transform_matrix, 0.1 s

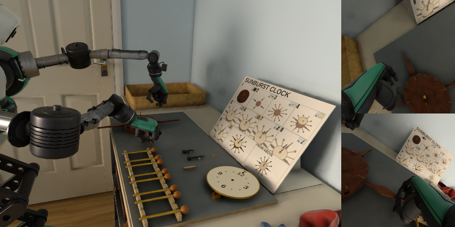R 610 -52 27, 20 7 -98, 98 -10 19, 0, tips 18 38 105, 19 53 107, 7 45 63, -10 43 56, -22 42 51. L 671 172 106, -50 -8 -86, -85 -15 51, 7, tips 18 -31 107, 18 -64 108, 6 -43 74, -10 -40 66, -21 -39 60. Base. Camera 412 -870 457, 30 89 -34, 95 -31 3
right matrix: 0.080 0.977 0.199 0.610 0.993 -0.095 0.067 -0.052 0.084 0.192 -0.978 0.027; gripper: 0.000; thumb: 0.018 0.038 0.105; index: 0.019 0.053 0.107; middle: 0.007 0.045 0.063; ring: -0.010 0.043 0.056; little: -0.022 0.042 0.051
left matrix: 0.172 -0.849 -0.500 0.671 -0.985 -0.152 -0.080 0.172 -0.008 0.507 -0.862 0.106; gripper: 0.007; thumb: 0.018 -0.031 0.107; index: 0.018 -0.064 0.108; middle: 0.006 -0.043 0.074; ring: -0.010 -0.040 0.066; little: -0.021 -0.039 0.060
base: 0.000 0.000 0.000

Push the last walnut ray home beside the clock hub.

right matrix: 0.081 0.979 0.188 0.609 0.994 -0.094 0.062 -0.048 0.078 0.182 -0.980 0.027; thumb: 0.021 0.051 0.098; index: 0.022 0.038 0.096; ring: -0.010 0.043 0.055; little: -0.021 0.041 0.051
left gripper: 0.008; middle: 0.006 -0.043 0.075; ring: -0.010 -0.040 0.065; little: -0.022 -0.039 0.059
